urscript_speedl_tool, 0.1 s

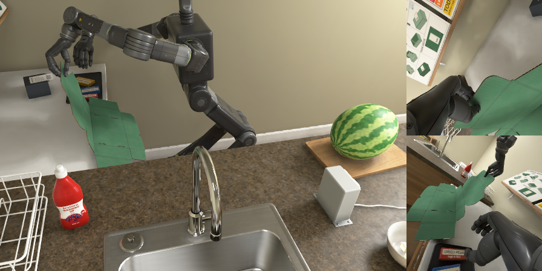R -561 723 1578, -3 97 -26, -10 -26 -96, 45, tips 15 17 124, 21 76 125, 4 76 125, -13 77 122, -27 79 110. L -544 604 1230, 17 93 -34, 97 -9 23, 0, tips 15 -37 123, 21 -49 125, 3 -49 125, -13 -49 122, -28 -49 109. Base. Camera 1740, 1 59 81, 100 -2 0

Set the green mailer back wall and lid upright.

speedl(in_tool([0.000, 0.000, 0.000, 0.00, 0.00, 0.00]), a=5) # right
rq_move(137) # right
set_thumb([0.000, 0.000, 0.000]) # right
set_index([0.000, 0.000, 0.000]) # right
set_middle([0.000, 0.000, 0.000]) # right
set_ring([0.000, 0.000, 0.000]) # right
set_little([0.000, 0.000, 0.000]) # right
speedl(in_tool([0.016, -0.124, 0.029, -0.17, 0.08, 0.07]), a=5) # left
rq_move(255) # left
set_thumb([0.000, 0.000, 0.000]) # left
set_index([0.000, 0.000, 0.000]) # left
set_middle([0.000, 0.000, 0.000]) # left
set_ring([0.000, 0.000, 0.000]) # left
set_little([0.000, 0.000, 0.000]) # left
set_base([0.000, 0.000, 0.00])
